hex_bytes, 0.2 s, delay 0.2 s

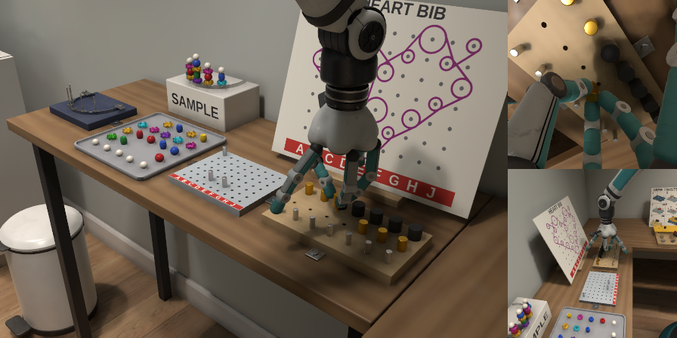R 128 412 689, 0 100 0, 70 0 -71, 11, tips 0 -14 146, 104 -34 137, 8 10 147, -8 10 147, -104 -34 136. Base. Camera 1280, 0 47 88, 100 1 0

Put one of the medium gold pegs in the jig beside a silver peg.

8065D67FA800800800FFF800800800800800800800800800800800800800800800800800800
